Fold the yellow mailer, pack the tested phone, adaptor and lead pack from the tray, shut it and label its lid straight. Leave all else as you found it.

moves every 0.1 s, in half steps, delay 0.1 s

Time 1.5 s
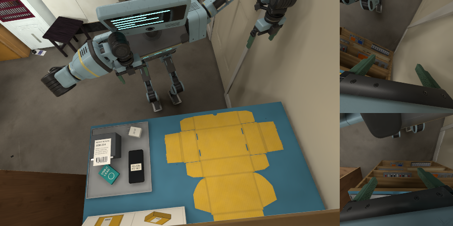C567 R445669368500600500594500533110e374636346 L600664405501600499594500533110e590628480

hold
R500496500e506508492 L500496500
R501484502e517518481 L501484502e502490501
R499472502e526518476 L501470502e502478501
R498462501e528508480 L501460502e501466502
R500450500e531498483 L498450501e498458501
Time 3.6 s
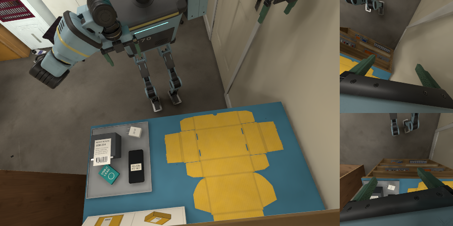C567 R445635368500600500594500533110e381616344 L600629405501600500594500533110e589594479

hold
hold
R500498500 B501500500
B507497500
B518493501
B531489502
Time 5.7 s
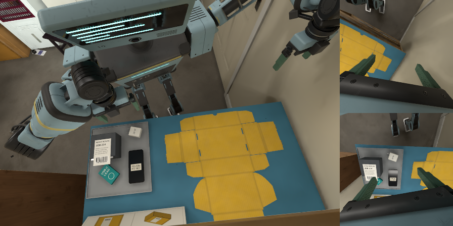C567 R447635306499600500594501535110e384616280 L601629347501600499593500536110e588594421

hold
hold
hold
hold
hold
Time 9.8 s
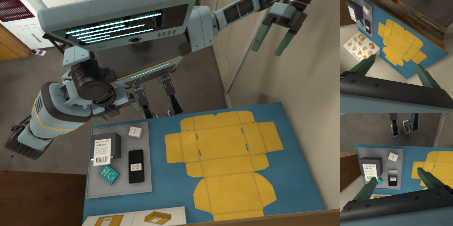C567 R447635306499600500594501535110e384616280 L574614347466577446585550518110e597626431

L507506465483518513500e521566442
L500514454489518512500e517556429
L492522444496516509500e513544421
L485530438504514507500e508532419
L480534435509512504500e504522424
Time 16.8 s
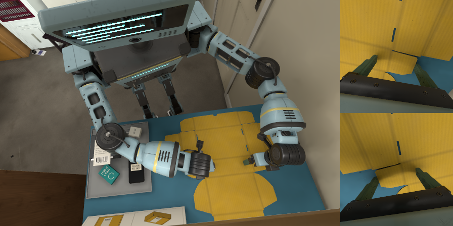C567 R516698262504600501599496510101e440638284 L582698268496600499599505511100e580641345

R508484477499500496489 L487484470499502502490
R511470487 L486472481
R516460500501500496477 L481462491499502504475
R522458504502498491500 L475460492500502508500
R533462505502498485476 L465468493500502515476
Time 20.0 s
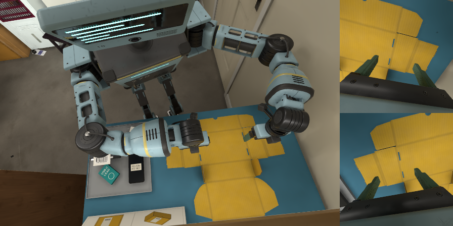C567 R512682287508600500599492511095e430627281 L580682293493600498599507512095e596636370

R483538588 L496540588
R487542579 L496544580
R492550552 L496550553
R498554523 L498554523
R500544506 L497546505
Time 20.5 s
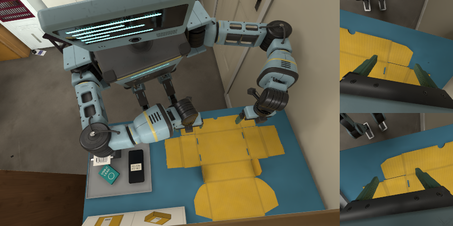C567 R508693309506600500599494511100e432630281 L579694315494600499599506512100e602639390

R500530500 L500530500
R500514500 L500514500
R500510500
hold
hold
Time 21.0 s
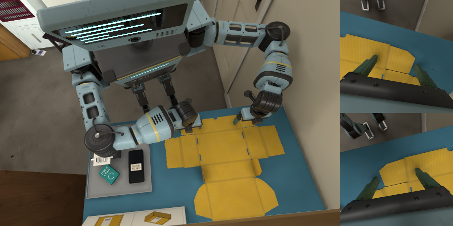C567 R508699309506600500599494511099e433633281 L579700316495600499599505512100e602641390

R516506504 L490506501
R526500505 L479500500
R526486505 L479486500499502504500
R511472503501500498490 L489472499499502502489
R511458501 L487460497
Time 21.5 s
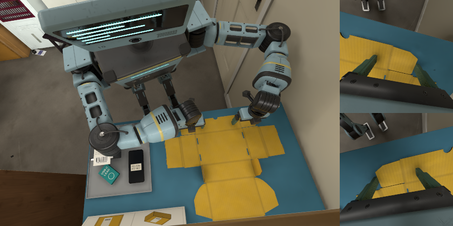C567 R511699310504600501599496511101e436633283 L577699316495600499599505512101e602641390

R517454501500500494479 L479458498500502506474e498480494
R523456502500500492500 L474460497500502508500
R535460505502498485475 L466468497500502515476
R537472504502498479500 L463476496500502521500
R545480504503500472478 L457486495498502530478
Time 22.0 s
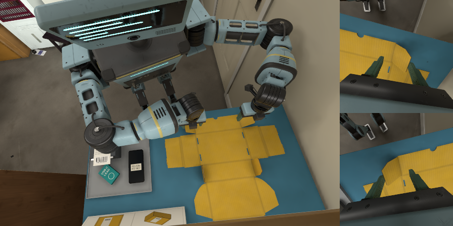C567 R512686310505600500599495511060e437627284 L575685316495600498599505512060e602637389

R547492505503500468500 L455498494497500534500
R549508505505500465490 L453510495498500536489
R550524507505498467500 L451526495498500536500
R547538505504498472500 L455538494497500532500
R538552504502500479500 L465552495498500523500
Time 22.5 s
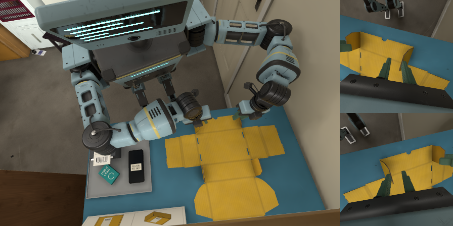C567 R524682311532595503594468511029e435630282 L563682314469595496594532511028e602638390

R534546501501502481500 L469544494499502517500
R521540502501500487500 L476540496499502511500
R511536501500500494500 L485534498498500507500
R504522501 L494520500
hold
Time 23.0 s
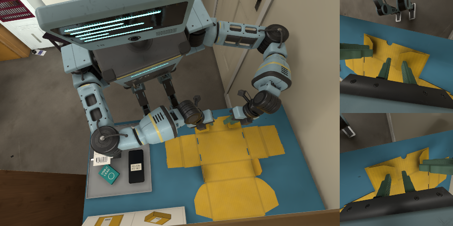C567 R532694312545589505589455510030e435640282 L555695313455589495589545510030e601644390

R500502500 L500504500
hold
R498498499 L504498501502500499503
R484476494500500506500 L528466504503496489500
R473454485500500515505 L555432511504490478510
R476450467499500519500 L566418519508478471500
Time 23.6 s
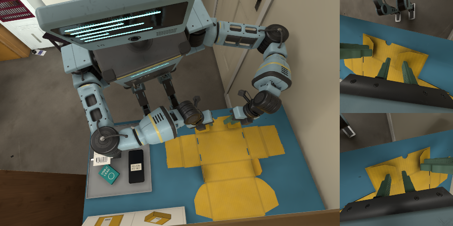C567 R530693312543590505590457510030e434639282 L558692314458591495590542511033e602643391

R488462451499500519506 L567430525514464467511
R504478439499500517500 L550452515515448473500
R518498437499500517505 L529476506513436480509
R529518442498500515500 L515490500513430486500e498486494
R536532450498500515504 L508496498509430489509e498484492
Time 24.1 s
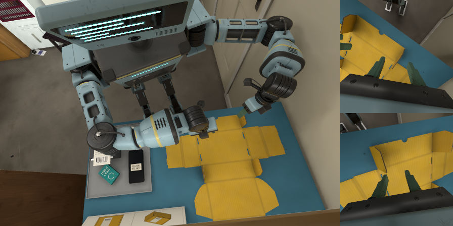C567 R529685299528596504596472510046e438632283 L572677318483598495585517550062e602636393

R537536461497500513500 L503500495508430492500
R531540470498500509500 L499504496509430493509
R520536482497500505500 L498506494506428492500
R508530492 L498508494506428492509
R501524498 L499514496507430494500
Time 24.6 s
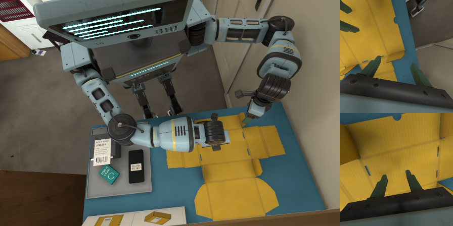C567 R537694289517599503598483511050e451636291 L573677317494600496535506593080e602634390

R500524500 L499524496507434494500
R500524500 L499550496503456495500e500510494
R500524500 L499570498501482498500e502514501
R500526500 L502548499
hold
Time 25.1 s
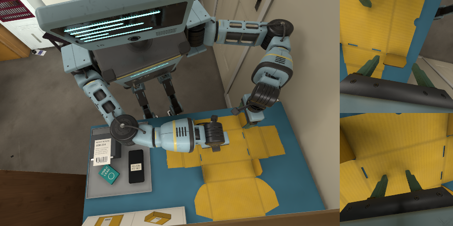C567 R537698289517598502598483511049e451639291 L572686316500600499490501599089e601637387

L501502498500500500500
hold
L503502495
L507498479
L511492466
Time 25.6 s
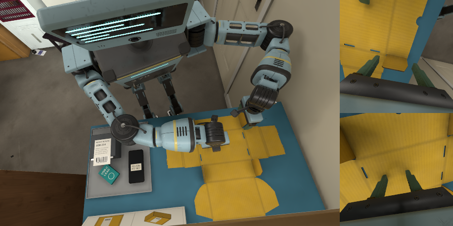C567 R537698289516599501598484511049e452639292 L573689316500600500489500599089e601637387

L511480459
L509468458
L505464451494500500500
L506468440489500499492
L507480438489500499500
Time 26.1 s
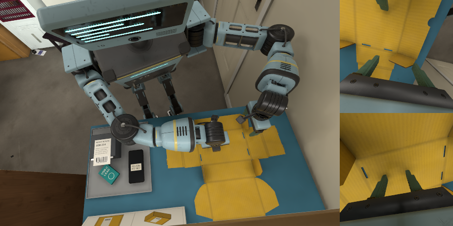C567 R537698289516599501598484511049e452639292 L575682306500600499489501599090e599635379

L507490438487500499488
L506500440487500499500
L506508446489500499490
L506514455
L504520463496500499496
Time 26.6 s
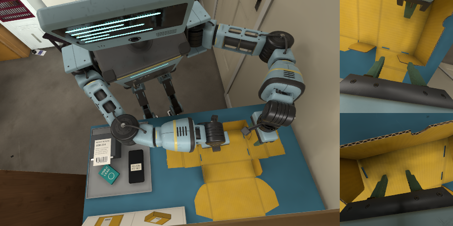C567 R537698289516599501598484511049e452639292 L576680291501600491489509599062e596635370

L504522472e491500482
L502520479
L503516487
hold
hold
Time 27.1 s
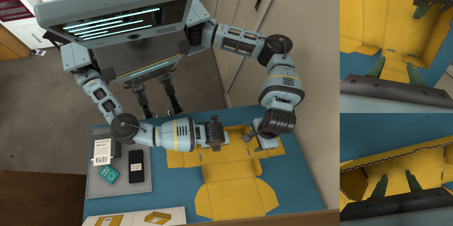C567 R537698289516599501598484511049e452638292 L577683286501600490489510599059e594635366

L503482481502500501514
L504458463509500502527
L505464436509500502500
L510488416506500500520
L509510414506500500500
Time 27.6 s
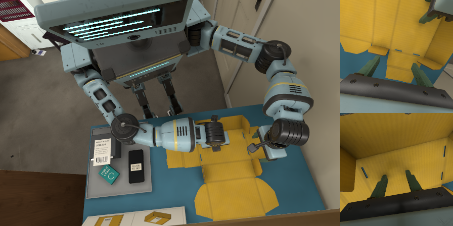C567 R537698289516599501598484511049e452638292 L578677276500600496489504599093e588632356

L509526423
L507546444502500499500
L503570474
L502566493
L504534499
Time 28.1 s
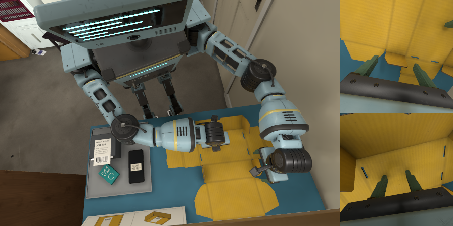C567 R537698289516599501598484511049e452638292 L579689263500600500489500599096e573635339

L503508497
hold
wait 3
L501502498
L503504497
hold
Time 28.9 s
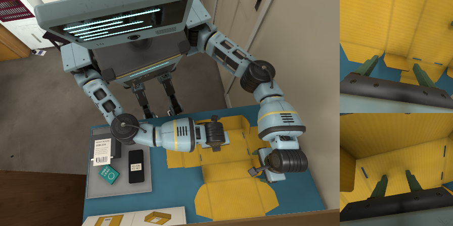C567 R537698289516599501598484511049e452638292 L580691263500600499489501599096e573638339

L501502498
hold
L500500500
L499500511e518492512
L501494525
L499478534502500501500
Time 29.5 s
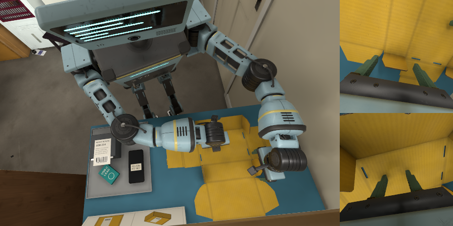C567 R537698289516599501598484511049e452639292 L579691264500600499489501599096e574637340

L498462536504500501505
L495462547511500501500
L496468559515500502505
L499480569521500502500
L497488571526500503503
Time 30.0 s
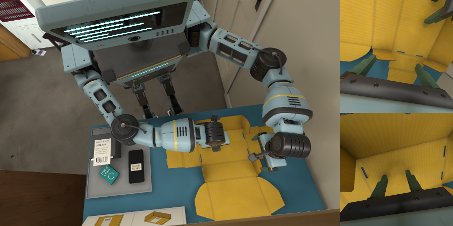C567 R537698289516599501598484511049e452639292 L578680276499600505489495599107e583633349

L496500568528500503500e513492517
L496512561528500503500e510492512
L499520554528500503500e505490509
L498526546526500503500e502490508
L500534537523500502500e501494502
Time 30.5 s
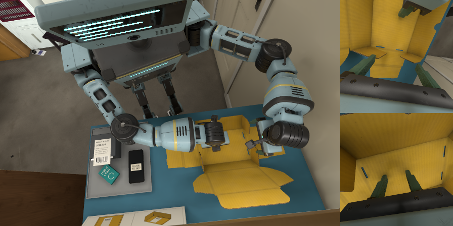C567 R537698289517599501598483511050e452639292 L576677292497597522489478597110e587629355

L500538529519500501500e501504502
L502532516515500502500e498512494
Le495512489
hold
hold
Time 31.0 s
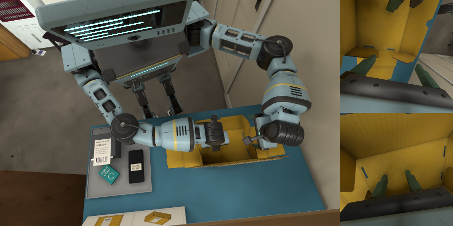C567 R537698289517599501598483511049e452639292 L576679298497595530490470595108e588628357

L502532493491498498500
L502538493481498497500
L503536487487500499500
L504530478502500501482
L505528474511498501500
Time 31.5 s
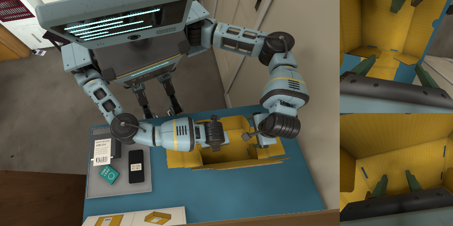C567 R537698289517599500598483511049e452639292 L576680297498598518490481598107e591629362

L504534472513500503464
L504532472507500502500
L503534474496500499476
L503536474483500499500
L503534481477500498484
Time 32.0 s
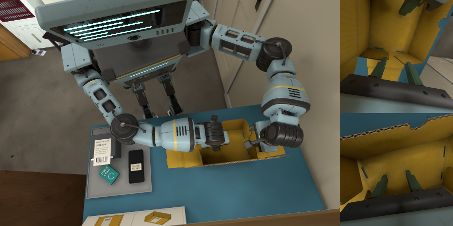C567 R537698289517599501598483511049e452639292 L576682291498598519489481598045e588630356

L504534484474500497500e522510533
L503530487475500499490e520504534
L503530489485500500500e512508521
hold
hold
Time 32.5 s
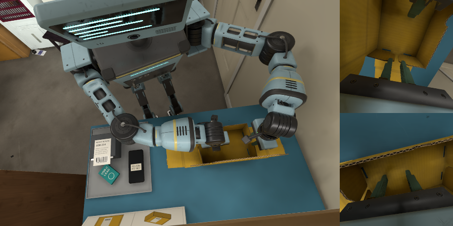C567 R537698289517599501598483511049e452638292 L577684289499600499489501599022e593630364

hold
R487482499502500499487
R475440499502500499473
R470406498
R463406496502502499487
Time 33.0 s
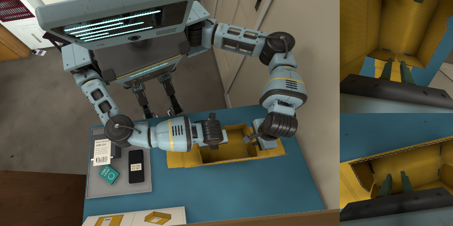C567 R533689289517599501598483511022e448635289 L577684289499600499489501599022e593630364

R439436490502500508500
R415466485500500515496
R401488480499500517500
R396504479499498517495
R397518481500496515500e422494474
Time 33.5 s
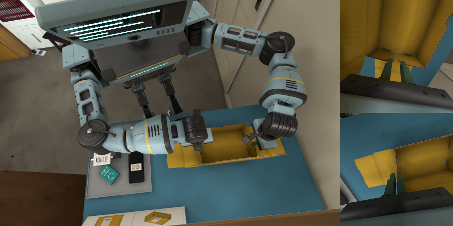C567 R512676286508600500599493511000e433625282 L577684289499600499489501599022e593630364

R399528481501494512500e419500477
R401540480500492508500
R408548482499492504500
R414550483501492502500
R423554484501492502500
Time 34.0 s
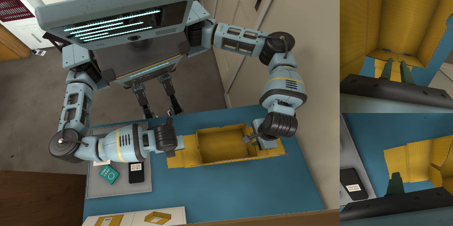C567 R485685281501600499598499517000e410627276 L577684289499600499489501599022e593630364

R449560489501494502500
R477560494
R495548497
R501534498
R503518497
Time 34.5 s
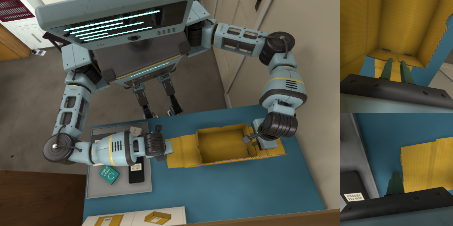C567 R475699280500600500598500521000e399635275 L577684289499600499489501599022e593630364

hold
hold
R516504500
R530500502500498500500
R526490503
R516480500e506484500
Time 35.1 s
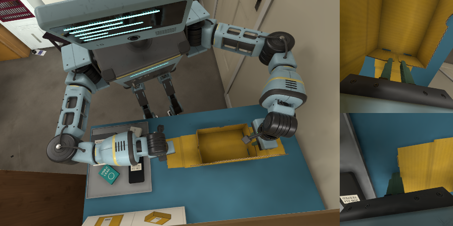C567 R478700280499600500598501521000e402636275 L577684289499600499488501599022e593630364

R515474500485500492500e496472501
R516476500471498485500 L501524498500502500500
R516478500468496482500
R516482498471496477500
R516482498476500474500
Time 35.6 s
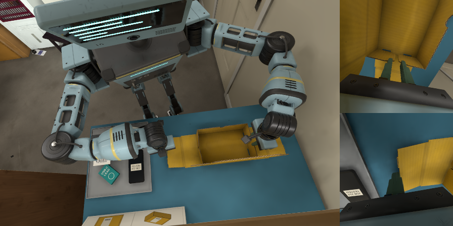C567 R479694280506598483597498522000e401630275 L577684289500600498489502599022e593630364

R518482499481504470500
R525478499491504467500
R532476501499500467500
R540480501500496471500
R551488502500494477500
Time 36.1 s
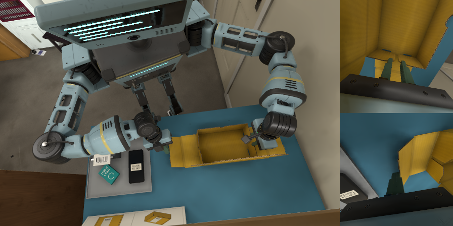C567 R483688280531590469594475522000e393631276 L577684289500600498489502599022e593630364

R561500504500494485500
R563514503501494489500
R538540502502496491500
R510564499500498494500e500538500
R499536496501498496500
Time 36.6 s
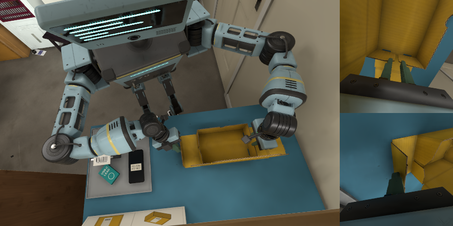C567 R496690282545585471589462526000e398637275 L577684289500600498489502599022e593630364

R500490494501498496520
R507462490498498494500
R513454488496498495540
R528458488493496491500
R540464487492496488525
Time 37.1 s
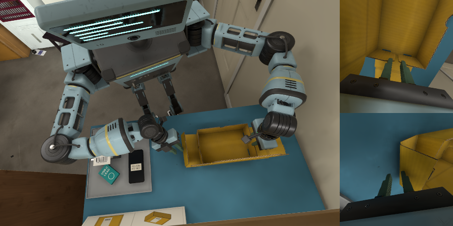C567 R496688281549582471587458527033e396636275 L577684289500600498489502599022e593630364

R551474488494496487500
R557484488495496489500
R560494491493496491500
R560502491492500494500
R554506493490504501500
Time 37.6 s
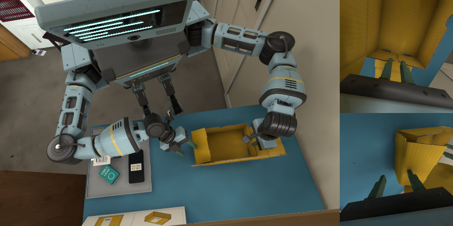C567 R509682280559575470580451535058e403637275 L577684289500600498489502599022e593630364

R548512493491508511500e571486507
R542512494491512519500
R539510499492514523497
R530514504495516526500
R518518503497516528500
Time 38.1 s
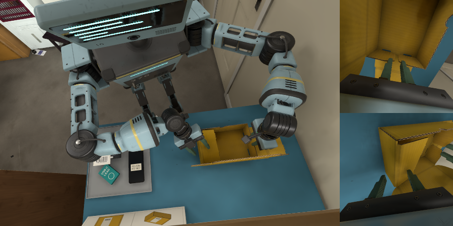C567 R521683280549577460586462533055e421633278 L577684289500600498489502599022e593630364

R505524505496518530500
R495530504497518532491
R488538503497518532500
R485542500497518532493
R492530500499516525500
